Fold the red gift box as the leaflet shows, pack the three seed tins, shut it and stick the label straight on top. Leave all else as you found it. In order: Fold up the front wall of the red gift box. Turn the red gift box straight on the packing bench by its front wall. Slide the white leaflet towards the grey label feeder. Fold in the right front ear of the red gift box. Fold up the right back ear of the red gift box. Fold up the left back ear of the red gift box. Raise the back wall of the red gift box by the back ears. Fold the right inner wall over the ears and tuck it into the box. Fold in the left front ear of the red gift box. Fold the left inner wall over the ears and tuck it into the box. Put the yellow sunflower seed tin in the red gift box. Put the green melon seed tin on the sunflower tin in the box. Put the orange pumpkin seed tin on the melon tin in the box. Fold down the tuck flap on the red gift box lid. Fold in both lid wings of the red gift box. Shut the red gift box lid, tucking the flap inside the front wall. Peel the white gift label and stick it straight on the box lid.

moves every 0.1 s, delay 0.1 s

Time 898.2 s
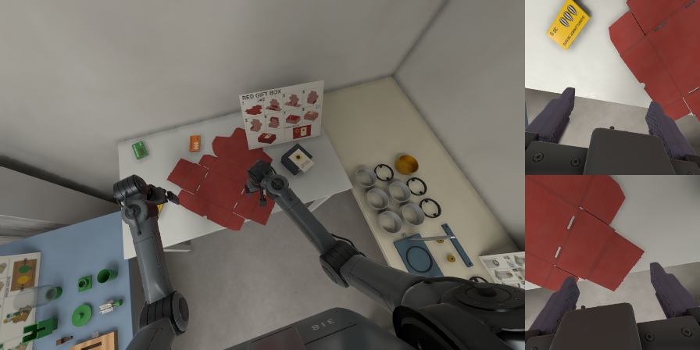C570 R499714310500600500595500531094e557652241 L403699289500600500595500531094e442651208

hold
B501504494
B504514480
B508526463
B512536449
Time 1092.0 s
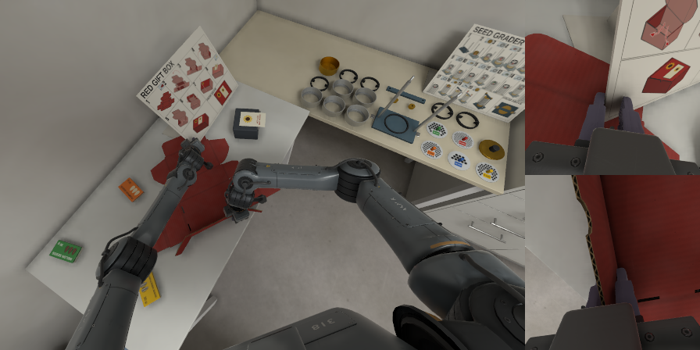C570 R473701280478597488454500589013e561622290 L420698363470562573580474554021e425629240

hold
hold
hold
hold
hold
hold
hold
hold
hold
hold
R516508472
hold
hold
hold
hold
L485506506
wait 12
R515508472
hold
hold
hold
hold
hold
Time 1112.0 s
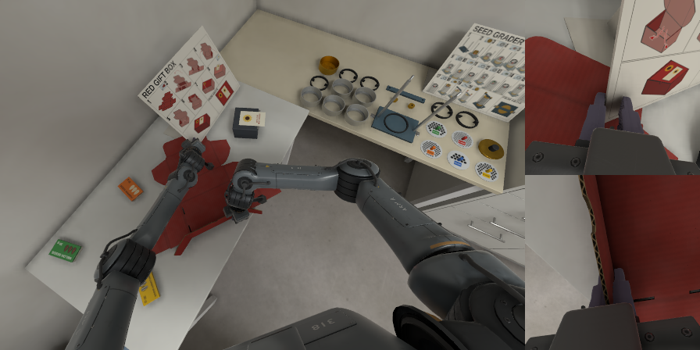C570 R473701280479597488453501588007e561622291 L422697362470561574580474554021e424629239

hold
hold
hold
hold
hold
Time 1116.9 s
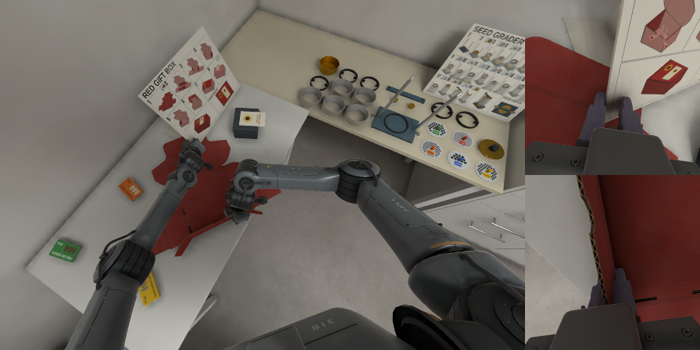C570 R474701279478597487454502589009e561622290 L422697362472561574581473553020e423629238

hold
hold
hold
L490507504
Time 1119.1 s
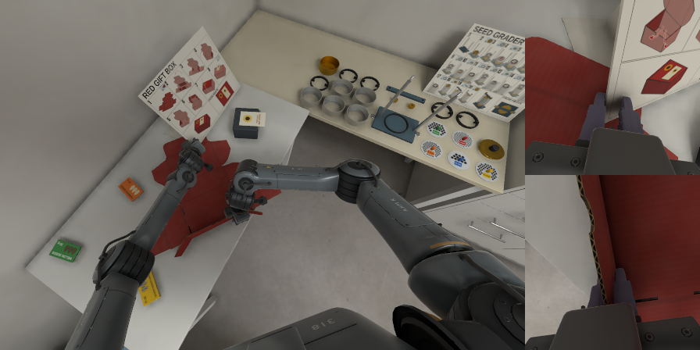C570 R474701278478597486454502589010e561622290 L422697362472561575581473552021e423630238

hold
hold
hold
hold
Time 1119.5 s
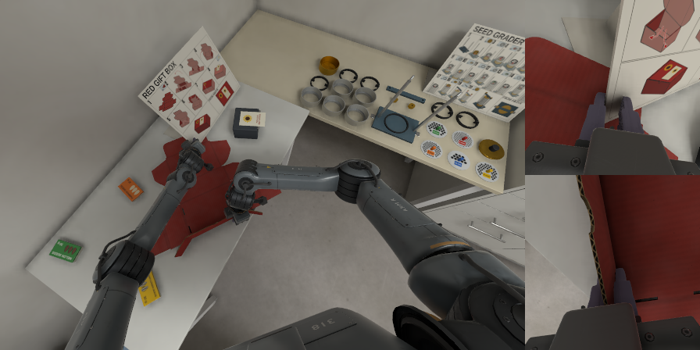C570 R474701278478597486454502589010e561622290 L422697362472560575581473552021e423630238

hold
R511505483
hold
hold
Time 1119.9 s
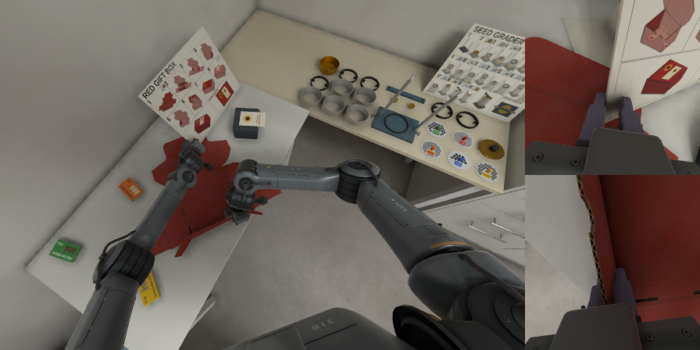C570 R474701278478597486454502589010e562622290 L422697362472561575581473552021e423630238

hold
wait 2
R511505482
hold
hold
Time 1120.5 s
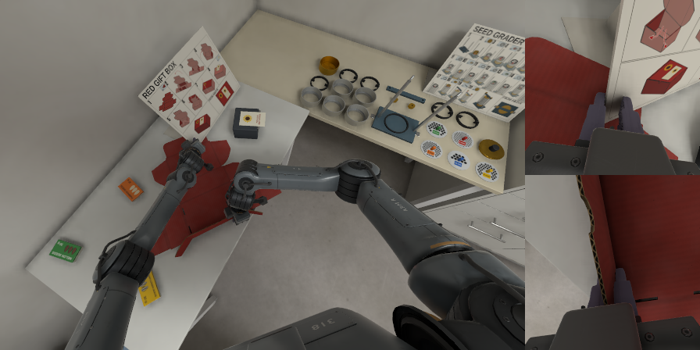C570 R474701278478597486454502589010e562622290 L422697362472561575581473552021e423630238

hold
hold
hold
hold
hold
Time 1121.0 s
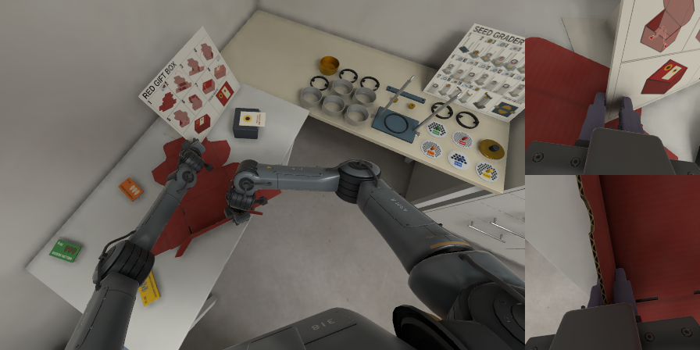C570 R474701278478597486454502589010e562622290 L422697362472561575581473552021e423630238

hold
hold
hold
hold
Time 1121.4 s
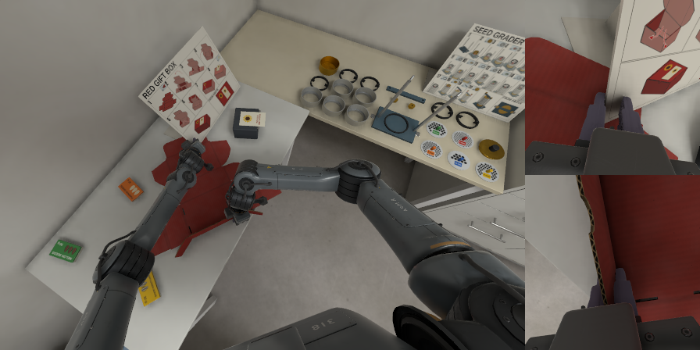C570 R474701278478597486454502589010e562622290 L422697362472561575581473552021e423630238

hold
hold
hold
hold
hold
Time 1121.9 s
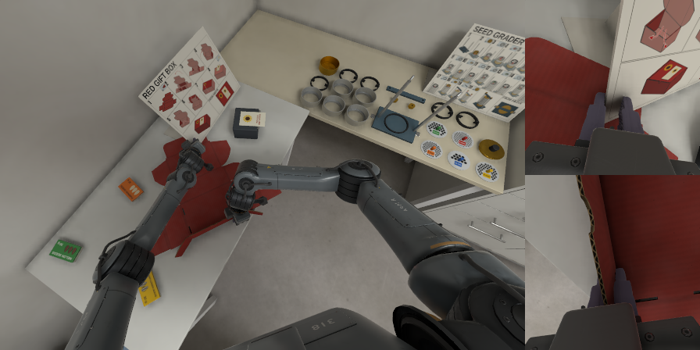C570 R474701278478597486454502589010e562622290 L422697362472561575581473552021e423630238

hold
R511505482
hold
hold
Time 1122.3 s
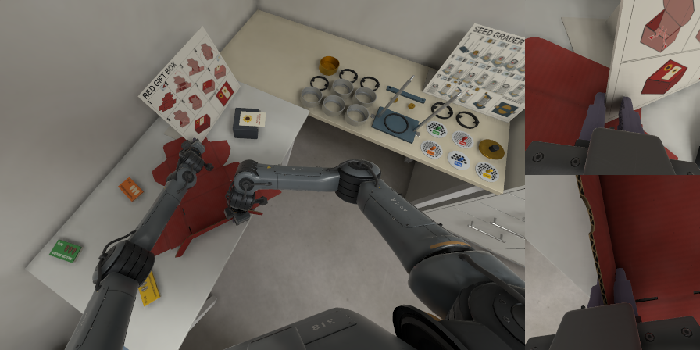C570 R474701278478597486454502589010e562622290 L422697362472561575581473552021e423630238

hold
hold
hold
hold
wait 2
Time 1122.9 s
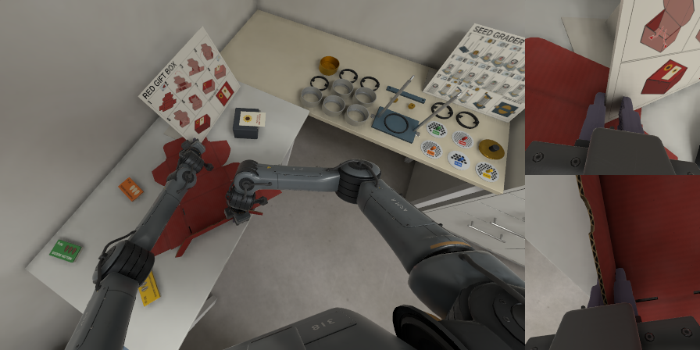C570 R474701278478597486454502589010e562623290 L422697362472561575581473552021e423630238

hold
hold
hold
hold
hold
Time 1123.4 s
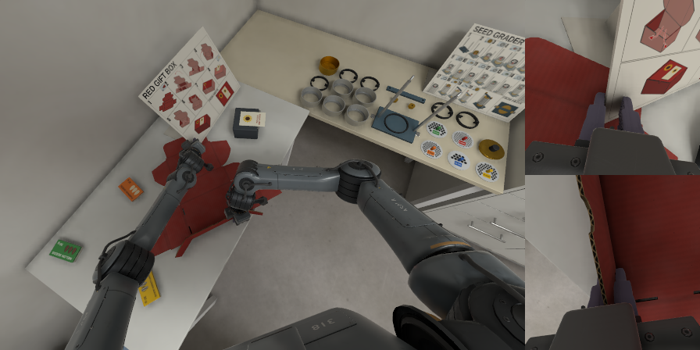C570 R474701278478597486454502589010e562623290 L422697362472561575581473552021e423630238

hold
hold
R511505482
hold
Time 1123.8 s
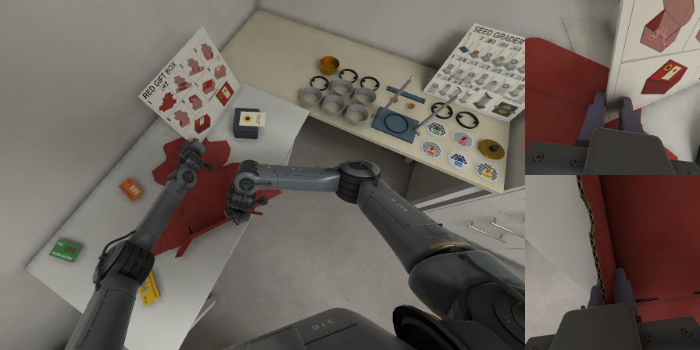C570 R474701278478597486454502589010e562623290 L422697362472561575581473552021e423630238

hold
hold
hold
hold
hold
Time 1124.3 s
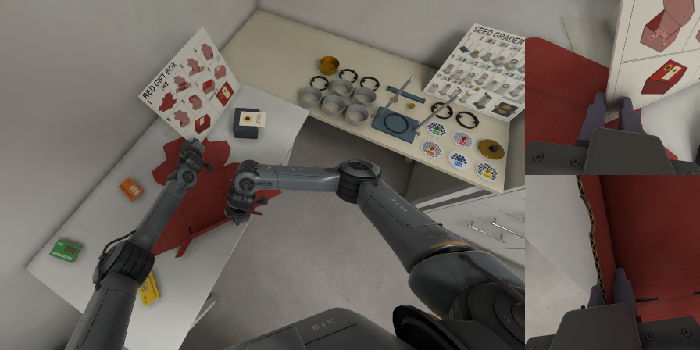C570 R474701278478597486454502589010e562623290 L422697362472561575581473552021e423630238

hold
hold
hold
hold
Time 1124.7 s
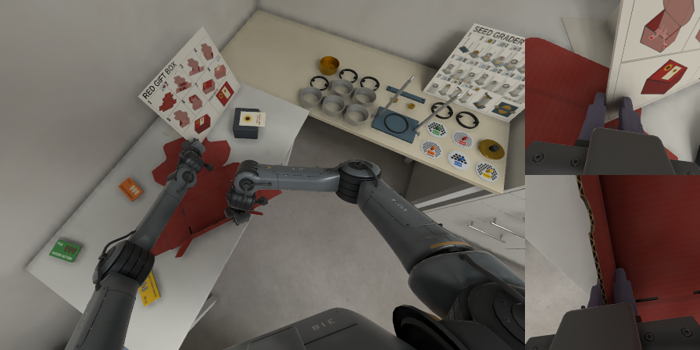C570 R474701278479597486454502589010e562623290 L422697362472561575581473552021e423630238

hold
hold
hold
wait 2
R511505482
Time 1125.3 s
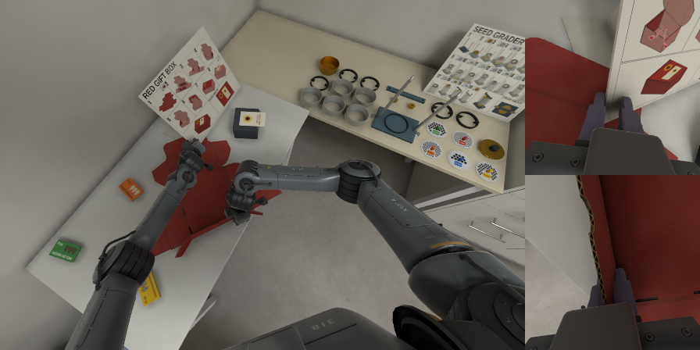C570 R474701278479597486453502589010e562623290 L422697362472561575581473552021e423630238

hold
hold
hold
hold
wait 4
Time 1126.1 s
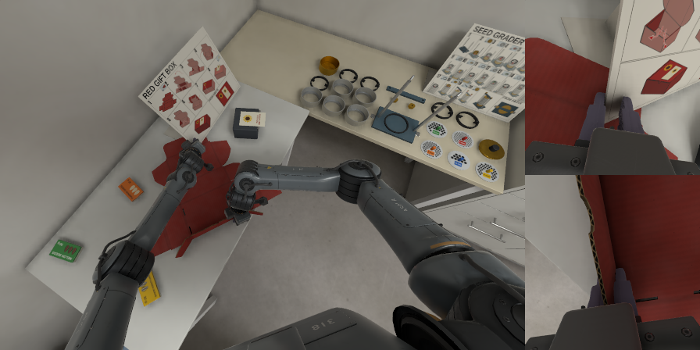C570 R474701278479597487454502589010e562623290 L422697362472561575581473552021e423630238

hold
hold
hold
hold
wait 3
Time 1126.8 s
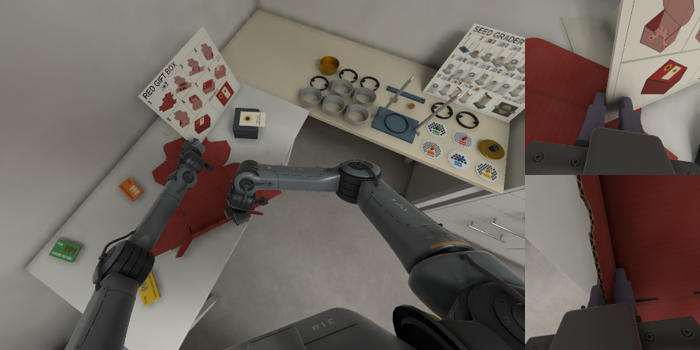C570 R474701278479597486453502589010e562623290 L422697362472561575581473552021e423630238

hold
hold
R511505481
hold
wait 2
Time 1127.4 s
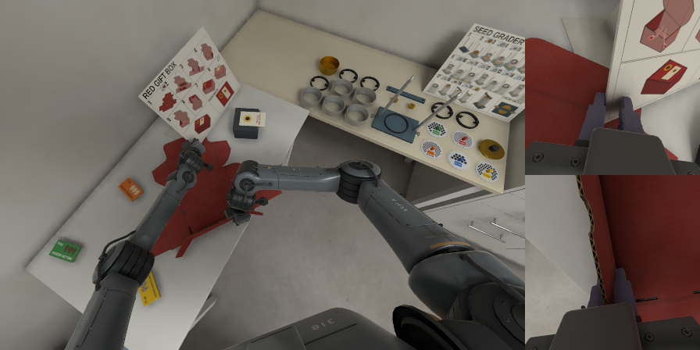C570 R474701278478597487454502589010e562623290 L422697362472561575581473552021e423630238

hold
hold
hold
hold
hold
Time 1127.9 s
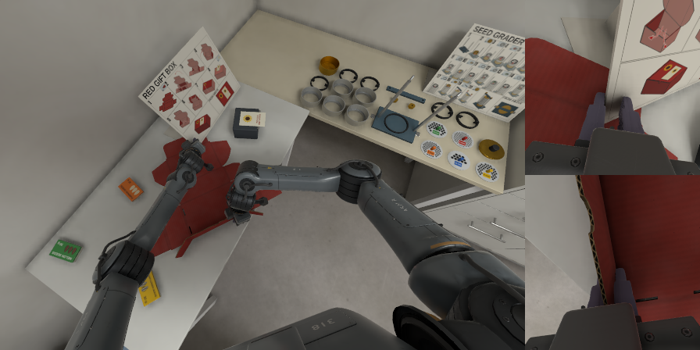C570 R474701278478597487454502589010e562623290 L422697362472561575581473552021e423630238

hold
hold
hold
hold
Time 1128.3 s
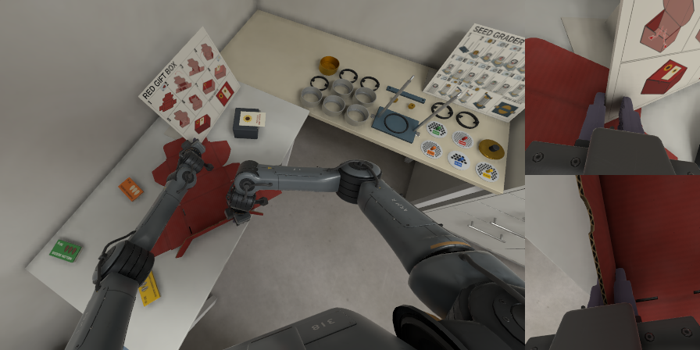C570 R474701278478597487454502589010e562623290 L422697362472561575581473552021e423630238

hold
hold
hold
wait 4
R511505481
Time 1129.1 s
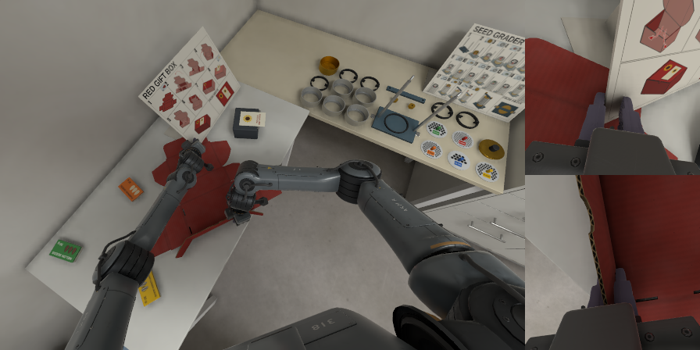C570 R474701278478597487454502589010e562623290 L422697362472561575581473552021e423630238

hold
L488507505
hold
hold
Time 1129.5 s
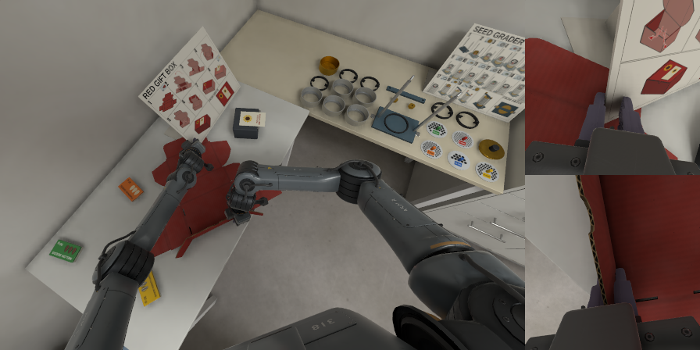C570 R474701277478597487454502589010e562623290 L422697362472561575581473552021e423630238

hold
hold
hold
hold
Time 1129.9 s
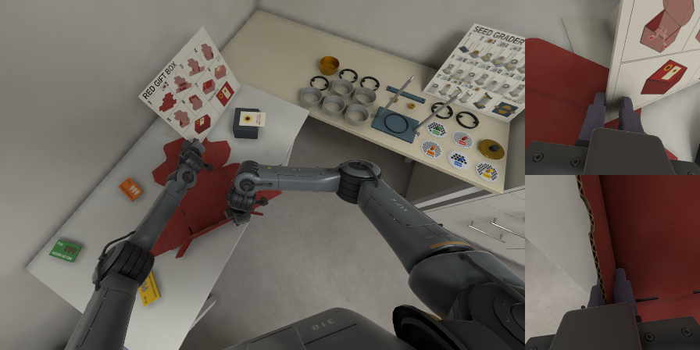C570 R475701277478597487454502589010e562623290 L422697362472561575581473552021e423630238

hold
hold
hold
hold
hold
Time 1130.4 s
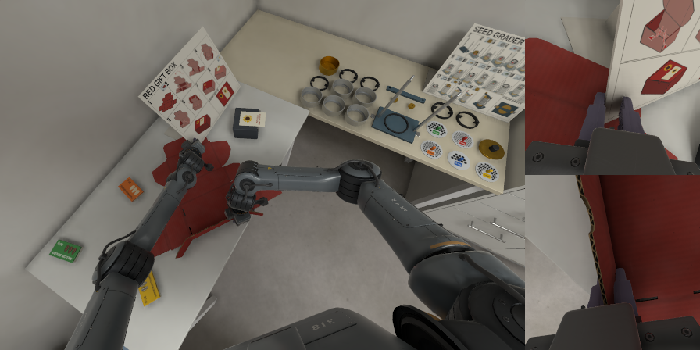C570 R475701277478597487454502589010e562623290 L422697362472561575581473552021e423630238

hold
R511505481
hold
hold
hold
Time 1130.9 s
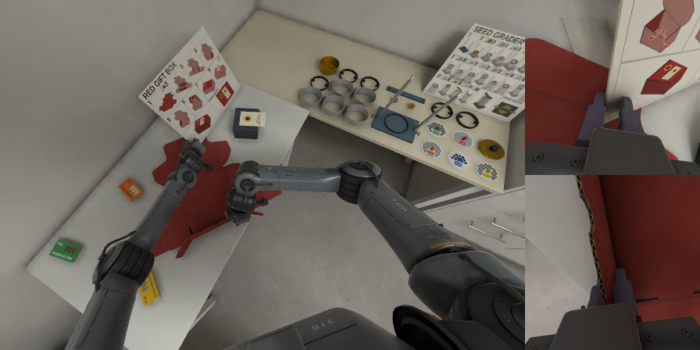C570 R475701277478597487454502589010e562623290 L422697362472561575581473552021e423630238

hold
hold
hold
R511505481
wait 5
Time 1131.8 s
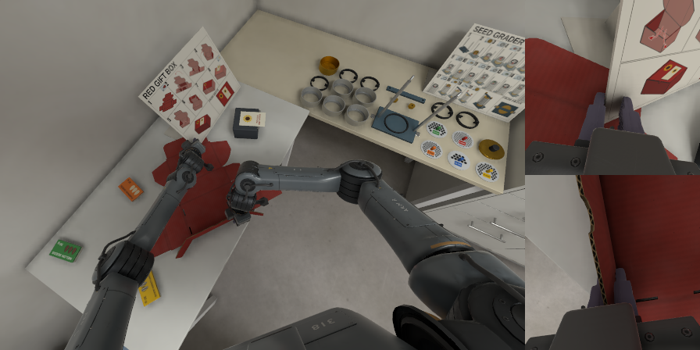C570 R475701277478597487454502589010e563623290 L422697362473561575581473552022e423630238

hold
hold
hold
hold
hold
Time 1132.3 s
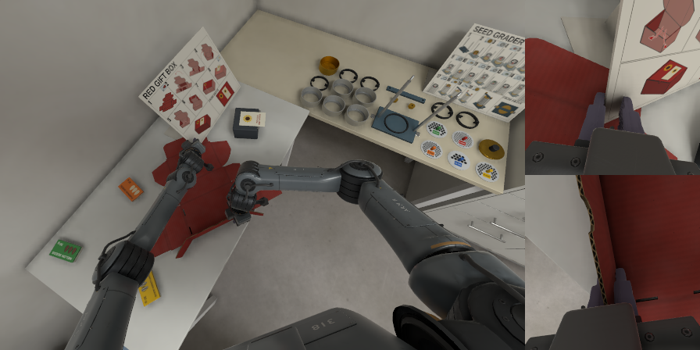C570 R475701277478597487454502589010e563623290 L422697362473561575581473552022e423630238

R512505481
hold
hold
R511506481492499496500
hold
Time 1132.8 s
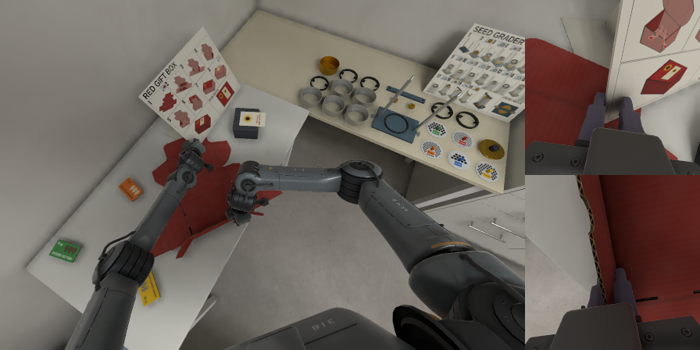C570 R475701277478597487453502589010e563623290 L422697362473561575581473552022e423630238

hold
hold
hold
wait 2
R511505481
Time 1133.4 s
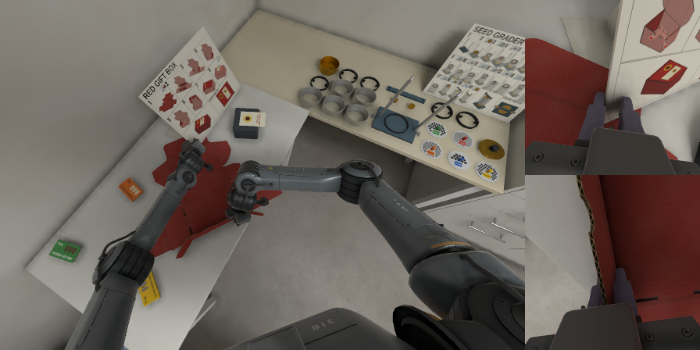C570 R475701277478597486453502589010e563623290 L422697362473561575581473552022e423630237

hold
hold
hold
R512505481
